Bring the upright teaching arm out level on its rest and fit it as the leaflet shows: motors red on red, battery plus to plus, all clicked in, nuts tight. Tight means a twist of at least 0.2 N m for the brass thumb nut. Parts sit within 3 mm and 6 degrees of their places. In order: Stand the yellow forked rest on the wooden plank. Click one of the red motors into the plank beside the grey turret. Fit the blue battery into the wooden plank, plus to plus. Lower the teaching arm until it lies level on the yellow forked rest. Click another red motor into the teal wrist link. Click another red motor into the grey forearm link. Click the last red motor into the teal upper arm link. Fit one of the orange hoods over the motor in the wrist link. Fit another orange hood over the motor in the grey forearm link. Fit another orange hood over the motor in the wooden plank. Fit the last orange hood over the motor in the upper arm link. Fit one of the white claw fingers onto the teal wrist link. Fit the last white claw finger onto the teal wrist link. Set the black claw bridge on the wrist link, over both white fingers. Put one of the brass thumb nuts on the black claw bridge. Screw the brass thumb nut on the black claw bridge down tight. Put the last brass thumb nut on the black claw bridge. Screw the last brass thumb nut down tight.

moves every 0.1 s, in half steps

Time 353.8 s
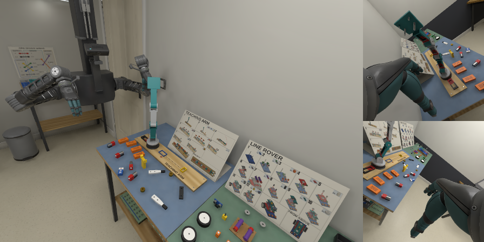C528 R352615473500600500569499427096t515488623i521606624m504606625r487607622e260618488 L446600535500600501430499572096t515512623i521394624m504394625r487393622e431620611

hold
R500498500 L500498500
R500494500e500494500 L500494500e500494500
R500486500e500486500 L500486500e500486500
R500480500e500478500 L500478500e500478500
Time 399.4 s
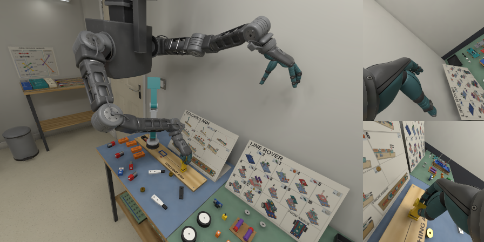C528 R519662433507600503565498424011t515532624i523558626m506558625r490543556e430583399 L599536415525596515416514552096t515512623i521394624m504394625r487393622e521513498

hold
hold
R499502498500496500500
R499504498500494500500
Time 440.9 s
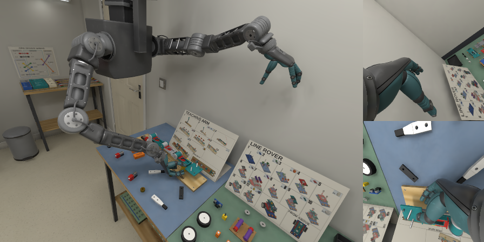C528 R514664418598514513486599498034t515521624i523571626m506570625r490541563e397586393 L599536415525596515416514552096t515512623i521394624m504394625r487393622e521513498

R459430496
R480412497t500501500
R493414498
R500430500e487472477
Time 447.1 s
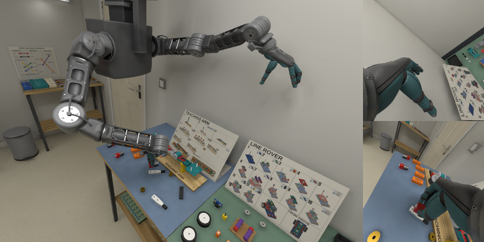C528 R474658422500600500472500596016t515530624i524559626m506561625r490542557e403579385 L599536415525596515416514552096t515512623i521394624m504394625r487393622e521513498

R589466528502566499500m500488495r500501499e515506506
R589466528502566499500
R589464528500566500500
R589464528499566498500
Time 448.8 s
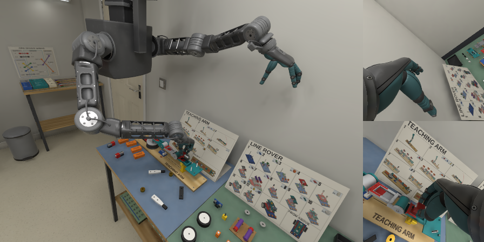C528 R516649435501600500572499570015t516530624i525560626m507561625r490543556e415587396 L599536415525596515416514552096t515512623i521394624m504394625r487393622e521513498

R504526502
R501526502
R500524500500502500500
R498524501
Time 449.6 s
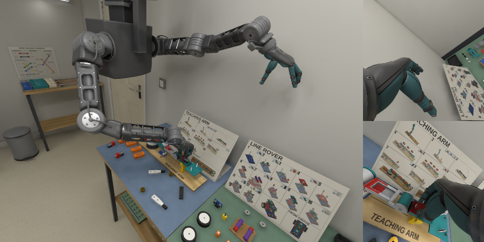C528 R517657436501600501575498566015t517530624i525560626m507560624r490543556e415589399 L599536415525596515416514552096t515512623i521394624m504394625r487393622e521513498

R488536494
hold
hold
R492518496
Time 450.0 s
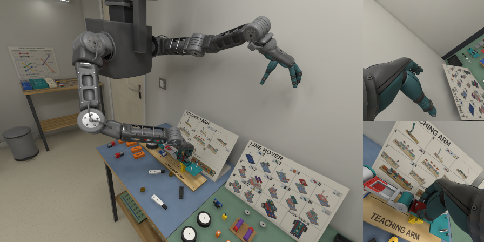C528 R517658435502600501575498566015t517530624i525559625m507560624r490543556e415589399 L599536415525596515416514552096t515512623i521394624m504394625r487393622e521513498

R495510496
R499500496
R502494496
R502492496
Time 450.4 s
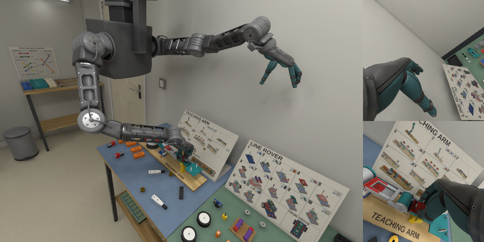C528 R517657435500600501575499566016t516530624i525559626m507561625r490543556e415589399 L599536415525596515416514552096t515512623i521394624m504394625r487393622e521513498

hold
R500498500
hold
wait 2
R500486500
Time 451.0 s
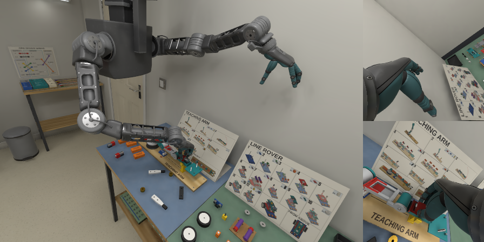C528 R517657435501600501575499566016t516530624i525559626m507561625r490543556e415589399 L599536415525596515416514552096t515512623i521394624m504394625r487393622e521513498

R500472500
R500462497
R500466500
R501478502
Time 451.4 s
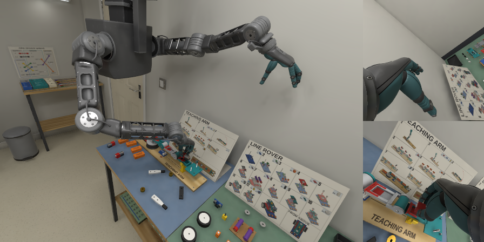C528 R517650435501600500575499566016t516530624i525559626m507561625r490543556e414587397 L599536415525596515416514552096t515512623i521394624m504394625r487393622e521513498

Rt504527490m498488494
hold
hold
R500480500500498500500
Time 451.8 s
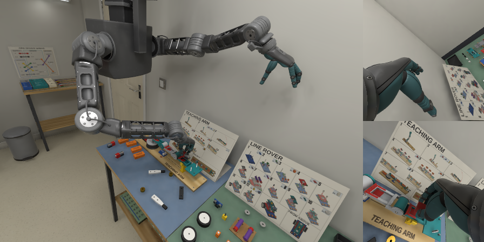C528 R517649435500600500575499566016t516530624i525559626m506560624r490543556e415587396 L599536415525596515416514552096t515512623i521394624m504394625r487393622e521513498

R496462498500496500500
R474456489500480500500
R446468481501460502500
R423496475501442502500
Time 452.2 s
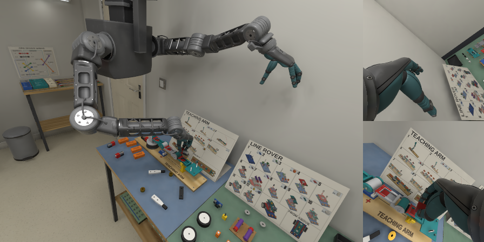C528 R512642433500600500565499576016t516530624i525559626m506560624r490543556e412584391 L599536415525596515416514552096t515512623i521394624m504394625r487393622e521513498

R412522474500434500500
R407538473500430500500
R405540471501430502500
R407540470501430502500
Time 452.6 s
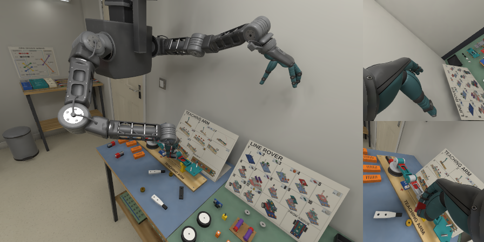C528 R493648428500600500522500597015t516530624i525559626m506560624r490543556e406580387 L599536415525596515416514552096t515512623i521394624m504394625r487393622e521513498

R405540471501428502500
R404542472501428502500
R405540471500430500500
R405540471500430500500
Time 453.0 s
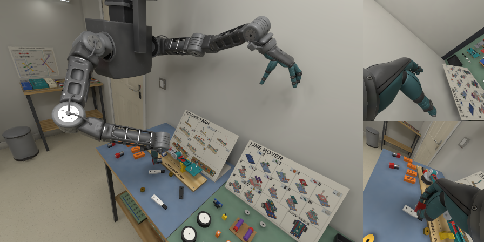C528 R477655423500600501478499598015t516530624i525559626m506560624r490543556e403578385 L599536415525596515416514552096t515512623i521394624m504394625r487393622e521513498

R405540471500430500500
R408538472500430500500
R408538472500432500500
R418544474500438503500e490490493
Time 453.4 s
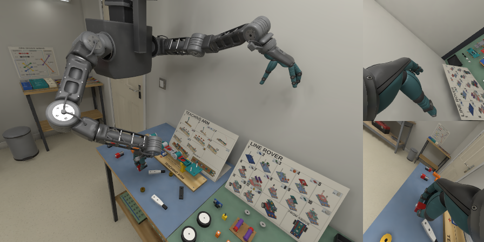C528 R455664416501600501430500571015t516530624i525559626m506560624r490543556e399576383 L599536415525596515416514552096t515512623i521394624m504394625r487393622e521513498

R432548479500448503500t502527490
R463540488500468500500
R485530496
R498524501
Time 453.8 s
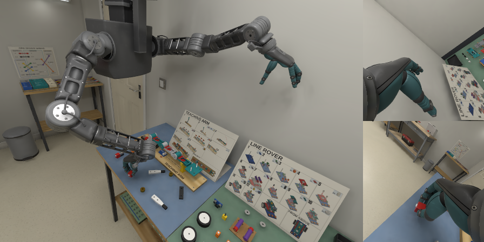C528 R446671413500600501414499552015t516530624i525559626m506560624r490543556e398576383 L599536415525596515416514552096t515512623i521394624m504394625r487393622e521513498

R500524500
R500524500
R500522500
R501514502
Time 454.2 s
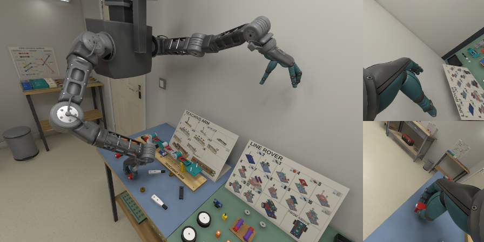C528 R446677413500600501415499552015t516530624i525559626m506560624r490543556e400579385 L599536415525596515416514552096t515512623i521394624m504394625r487393622e521513498

hold
hold
hold
Rt501514496i498492498m500494498
Rt499500500i500499500m500499500
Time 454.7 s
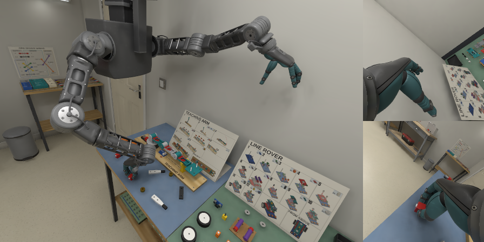C528 R446678413500600501415500552016t516530624i524560626m506561625r490543556e400579385 L599536415525596515416514552096t515512623i521394624m504394625r487393622e521513498

Rt500498500i500502500m500502500
Rt500496500i500504500m500504500
Rt500492499i501513499m500511499r500499502
Rt500490499i500513499m500512500r500499505
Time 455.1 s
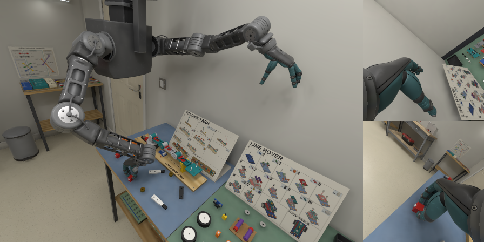C528 R446678413500600500415500552023t516526624i524563626m506564625r490543556e400579385 L599536415525596515416514552096t515512623i521394624m504394625r487393622e521513498

Rt500495500i499509500m500508501r500499505
Rr500499506
Rr500499505
Rt499501500r500499504
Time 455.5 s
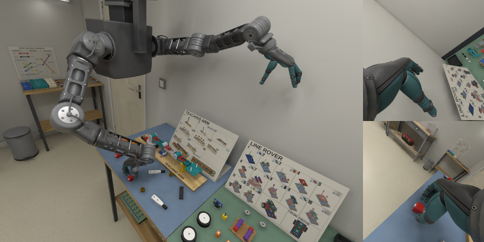C528 R446678413500600500415500552040t516519624i524574626m506574626r490541564e400579385 L599536415525596515416514552096t515512623i521394624m504394625r487393622e521513498

R500492500
R500478500
R506464505
R516458515
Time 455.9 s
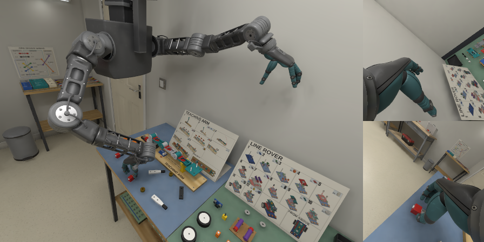C528 R446674413500600500415500552040t515520624i524574626m506574626r490540566e399577384 L599536415525596515416514552096t515512623i521394624m504394625r487393622e521513498

R527458529
R536462541
R537470542
R531478534
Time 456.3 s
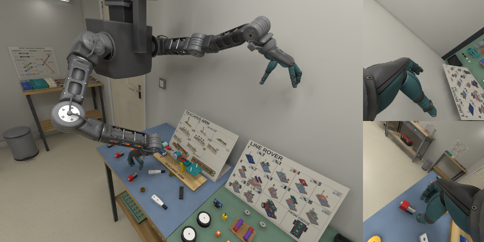C528 R453666421500600501415500552040t515520624i524574626m506574626r490540566e402578384 L599536415525596515416514552096t515512623i521394624m504394625r487393622e521513498

R518484521
R508492511
hold
hold
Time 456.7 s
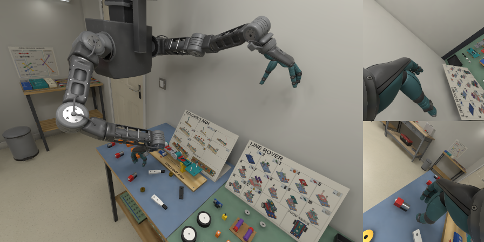C528 R455664424500600500415500552040t515520624i524574626m506574626r490540566e404579385 L599536415525596515416514552096t515512623i521394624m504394625r487393622e521513498

hold
R490502490t500503500i500497500m500498500
R479500478498498501500t501512498i499493499m500494498r500500499
R469500466t501505499i500497499m500497499r500500501
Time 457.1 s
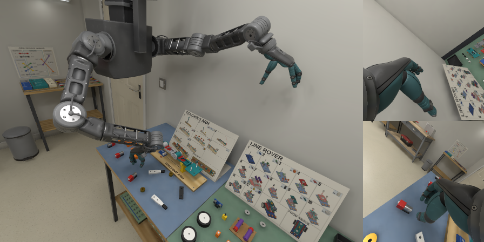C528 R453664421500600500414500552033t515524624i523571626m506572625r490540565e403578384 L599536415525596515416514552096t515512623i521394624m504394625r487393622e521513498

R467502463500496500500t501512497i500493498m500493498r500500498
R471510469t500495501i501502500m500501501r500500501
R482516479
R494514492
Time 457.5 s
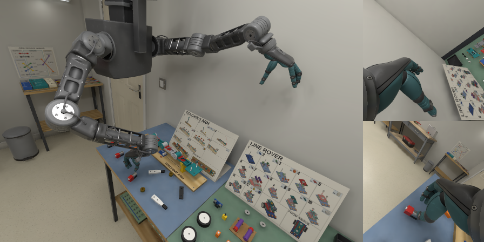C528 R448666415499600500414499550031t515524624i524570625m506570625r490540566e398575382 L599536415525596515416514552096t515512623i521394624m504394625r487393622e521513498

hold
hold
hold
R495514494
R493528488499498498500
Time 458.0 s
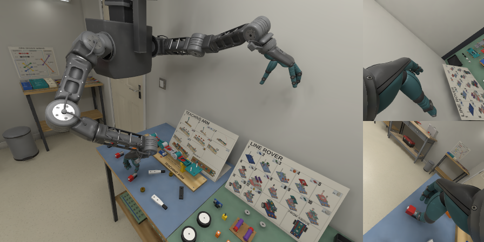C528 R447668414500600500413500550033t515523624i524571625m506570625r490540566e398576382 L599536415525596515416514552096t515512623i521394624m504394625r487393622e521513498

R491540484
R493542488
R495540494
R499534498
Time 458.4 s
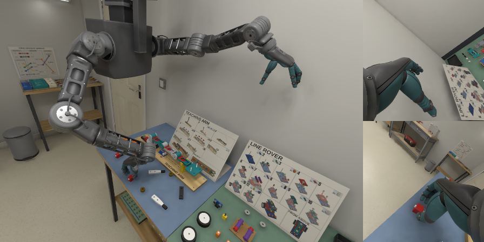C528 R446676412500600500413500549033t515523624i524571625m506570625r490540566e399578384 L599536415525596515416514552096t515512623i521394624m504394625r487393622e521513498

R500520500
hold
hold
hold
Rt500504500i500496500m500495500
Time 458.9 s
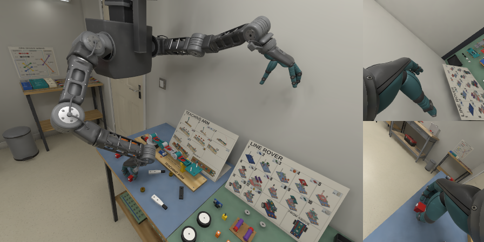C528 R446678412500600500413500549033t515523624i524571625m506570625r490540566e400579385 L599536415525596515416514552096t515512623i521394624m504394625r487393622e521513498

hold
Rt500504500m500495500
Rt500503500i500496500m500495500
Rt499503500m500495500
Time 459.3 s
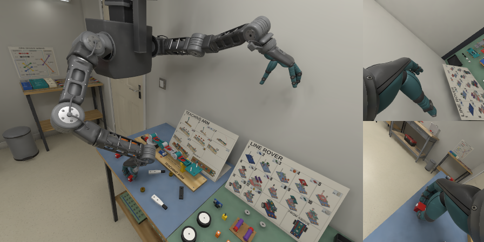C528 R446678412500600500413500549024t516527624i524566625m506564625r490540566e400579385 L599536415525596515416514552096t515512623i521394624m504394625r487393622e521513498

Rt499503501i500496501m500495500
Rt500503500i500496500m500500499
Rt500499500i500495500m500500499
hold
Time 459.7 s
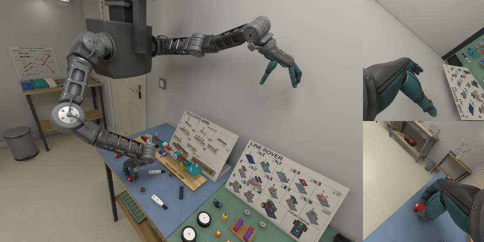C528 R446678412500600500413500549019t515529625i524563626m506563625r490540566e400579385 L599536415525596515416514552096t515512623i521394624m504394625r487393622e521513498

Rt501512497i499495498m500494498r500500499
Rt502523493i498492497m500490496r500500497
Rt503530489i497489496m499487495
R500498500t503528490i498488496m499487495r500500497
